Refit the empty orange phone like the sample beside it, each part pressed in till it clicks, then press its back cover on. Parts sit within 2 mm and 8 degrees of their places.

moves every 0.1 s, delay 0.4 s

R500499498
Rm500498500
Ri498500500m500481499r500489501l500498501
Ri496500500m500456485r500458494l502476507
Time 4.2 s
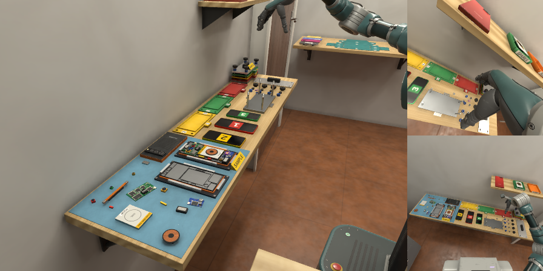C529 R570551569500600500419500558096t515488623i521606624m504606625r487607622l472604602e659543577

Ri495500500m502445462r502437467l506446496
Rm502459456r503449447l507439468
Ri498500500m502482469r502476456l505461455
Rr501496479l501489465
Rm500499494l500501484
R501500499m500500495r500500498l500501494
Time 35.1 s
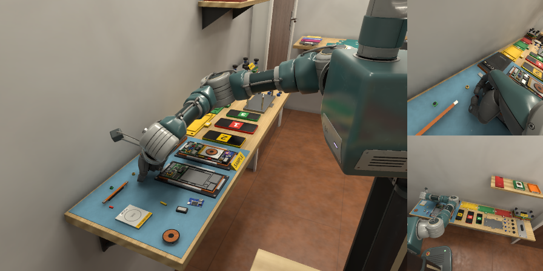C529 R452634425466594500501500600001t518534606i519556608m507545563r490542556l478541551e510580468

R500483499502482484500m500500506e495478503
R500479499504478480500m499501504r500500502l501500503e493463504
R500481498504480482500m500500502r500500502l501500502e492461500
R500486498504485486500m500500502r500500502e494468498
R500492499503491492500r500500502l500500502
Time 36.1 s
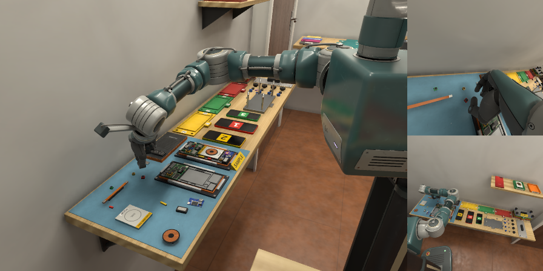C529 R452622425500600500463500593004t518533606i518561608m507543574r490540565l479539559e507562469

R501507498500527500500e491489480
R501507499500526500500e491490479
R502514499500517500500e495494486
R502520499e497498491
R502524499e499505495
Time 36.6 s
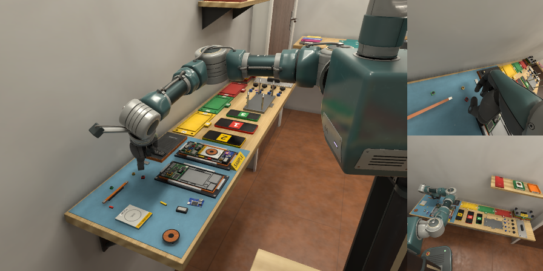C529 R453624425500600500483500599004t518533606i518561608m507543574r490540566l479539559e505560465

R501521499e499510495
R501515499e499509496
R501508499
R501503499500500501500
hold
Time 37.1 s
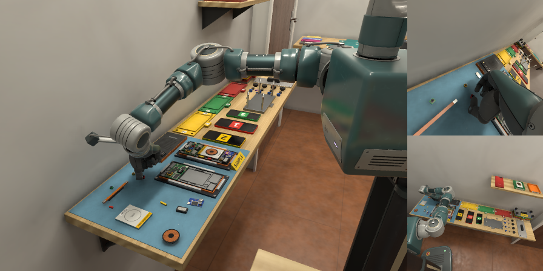C529 R453633425500600500503500600004t518533606i518561608m507543574r490540566l479539559e502558459

Ri500500501
hold
Rt500502500i500498501
R501500498t500504500i500496501
R501497498
Rt500503500i501495500
Rt500497500i500499500
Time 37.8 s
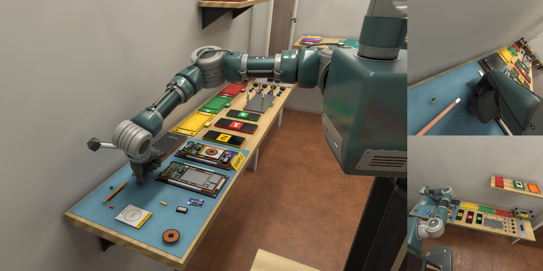C529 R453636425499600500503500600004t518533606i518561607m507543574r490540566l479539559e502560458

Rt500500498i500498498r500500499
Rt501503497i501496497m500500497r500500497l501500498
R501498500t500506497i501494497
R501497499m500500497r500500497l501500497
R501495499t500505498m500500497r500500497
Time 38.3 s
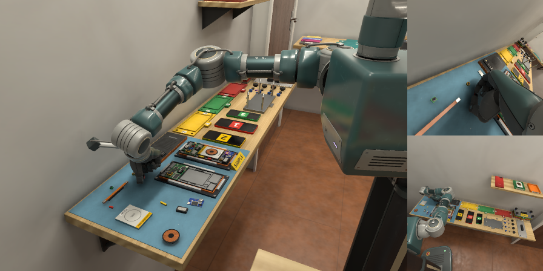C529 R453635424500600500503500600000t518536607i518558608m507543574r490540566l479539559e502560458

R501493499500499500500t501506498i501494497m500500497r500500497l501500497
R505493501500494500500m500500497r500500497
R510494503500487500500m500500497r500500497l500500498
R517495505501479500500m500500497l500500498
R521494506501473500500m500500497r500501497l500501498e511486528
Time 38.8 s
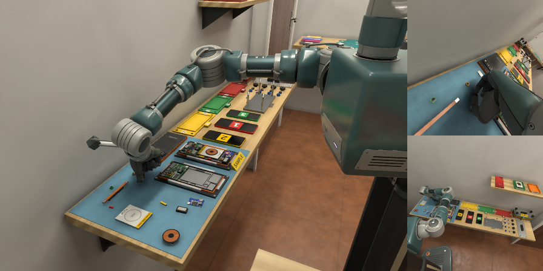C529 R453634424500600500503500600000t517535606i519557608m507543570r490540562l479539556e502559458

R523493507501470500500
R523493507500470500500m500501498l500501499
R523495507500470499500e519486532
R523497507500470499500r499501499l500501499e520488529
R523498506501470500500e522490530
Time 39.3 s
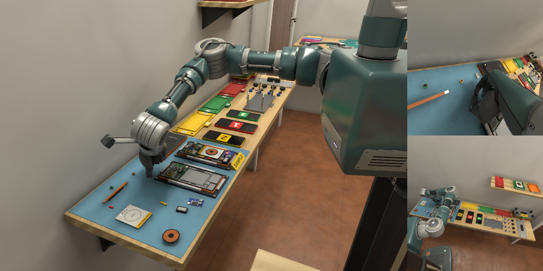C529 R459631426500600500475500597000t518536606i518557608m507543565r490540558l479539553e506555467

R523499506500471500500e524492529
R519499505500476500500m500501499r500502499l500501500e522495525
R514500504500482500500e518497519
R507500501500490500500e510499510
Re504501504
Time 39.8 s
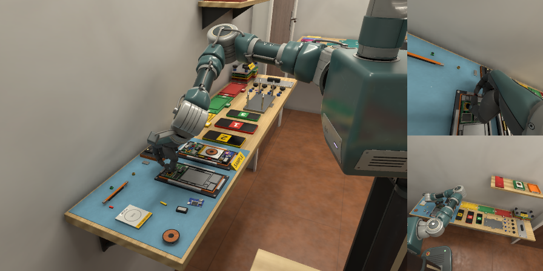C529 R471629430500600501428500570000t518536606i518557608m507544563r490542556l479541551e516548483

hold
hold
hold
hold
R501502500
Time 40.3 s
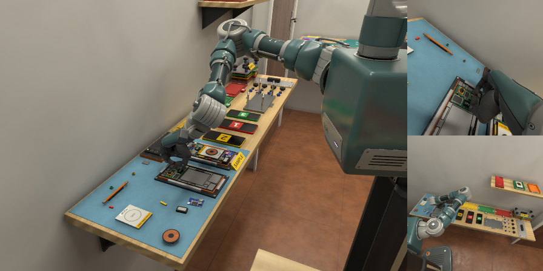C529 R477629432500600500412500547000t518536606i518557608m507545562r490543556l478542551e523546491

R501505500
R501506500501501500500
R501504499
hold
hold
hold
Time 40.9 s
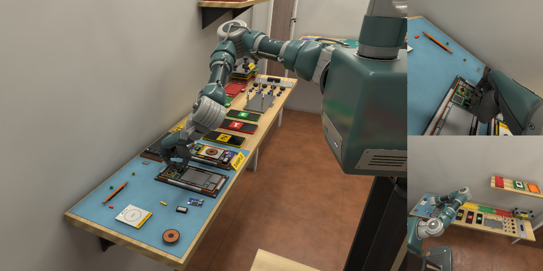C529 R477630432501600500412500548000t518536606i518557608m507545562r490543556l478542551e523547491

hold
Rt500503499i501497499
Rt500501500i500500501
R500499499t500499500i500501500
R500498499t500498500i499502500
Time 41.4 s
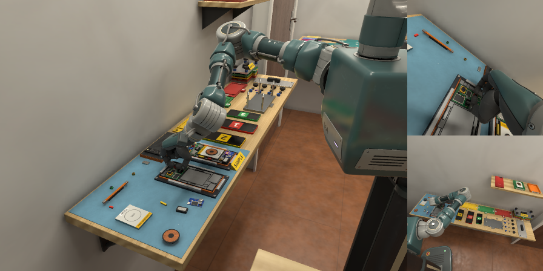C529 R477631432501600501413500548000t518535606i519556608m507545562r490543556l478542551e522548491

R501495499
R501492499i500502500
R501493499i500502500m500499504r500499502l500499501
Rm500499506r500498506l500500503
Rr500499504l500499504
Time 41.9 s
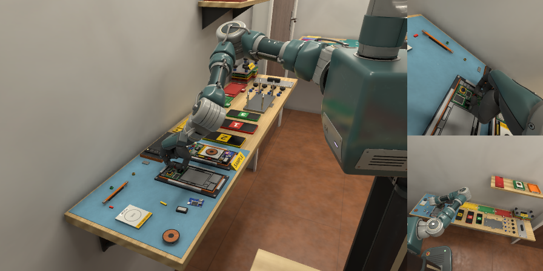C529 R477631432501600501413500549002t518534606i518557608m507545562r490543556l478542551e522548491

Rm500500506r500497504l501497504
Rt499503500i500497500m499499507r500499506l501498506
R503500499t499505500i500495500
R504500499i501495500
R505501499t500503500i501494499r500500501
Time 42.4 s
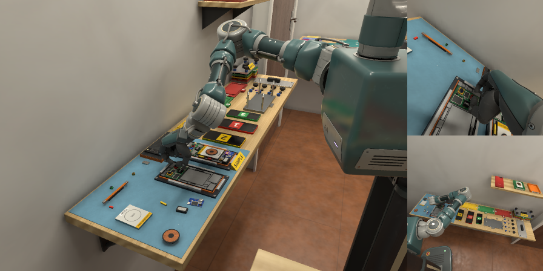C529 R477629432500600501413500549003t518533606i518560608m507544568r490542560l478541554e523547491

R505501499500500501500i501495499m500501500
R505501499t500501500
R504500499t500503500
R502502501t501504500
R500504503t501502499i500498499
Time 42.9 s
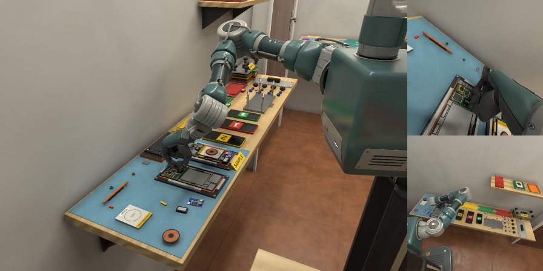C529 R478629432500600501412500548000t517538606i519553608m506543574r490540566l479539560e523547492

R501504500t501504497i501494497m500500497r500500497l501500497
R502505496t500502498i500497499
R503511496t500502499m500500497r500500497e496505496
R503518499m500500497r500500497l500500498e497506498
R503518500m500500497e498507499
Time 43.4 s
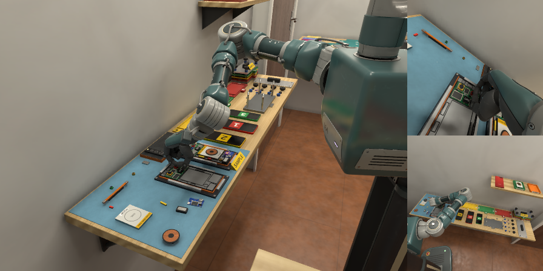C529 R479630433500600501413499548000t517540607i519552608m506544574r490540566l479539560e524548492

Rt502511495i502490496r500501498l500501499
Rt503520488i504482490m500500498l500501499
Rt504525483i505478485m500500497r500501498l500501498
Rr500500497
R504515499m500500497r500501497l500501498
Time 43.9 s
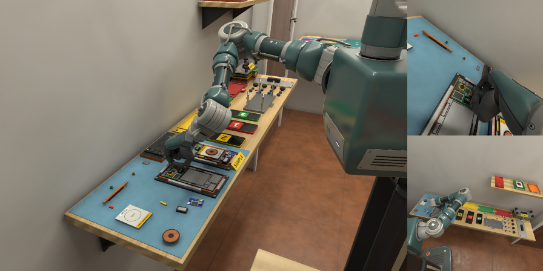C529 R479631432497600500413497549000t518540605i520551605m506544569r490540561l479539556e523548492

R504506500l500501498
R503498500i505478484m500501498r499501498l500501498
R501498500m500501498r499501498
R500500499t504523483i505479483
R503502499t504524482
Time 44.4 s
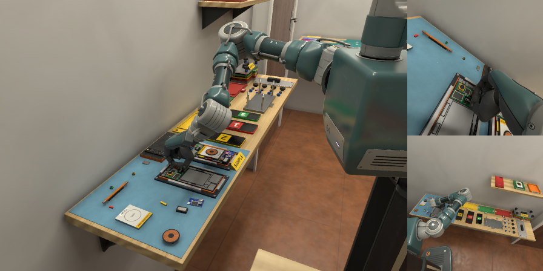C529 R479631432497600500413497549000t518541604i520551605m506544565r490541558l478541553e523548492

R506504500
R506514499t504524481i505479482
R503523498i505478481
R503524498t504525481
Ri505478483
